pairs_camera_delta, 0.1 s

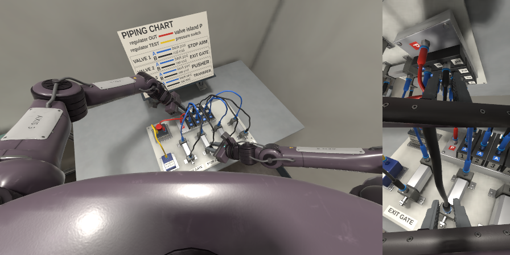R 98 96 687, -56 -2 83, 58 -72 38, 24. L -35 -86 776, 64 42 65, 10 -88 47, 24. Base. Head 0 62. Camera 1565, 0 -47 -88

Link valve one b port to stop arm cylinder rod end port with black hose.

R: position x=+11 y=-1 z=-16 | L: position x=-10 y=-6 z=-10 rotation rx=+0.0 ry=-0.1 rz=+0.1 grip=+1 | base forward=+0 left=+0 turn_left=+0.0 | head pan=-0.1 tilt=+0.0
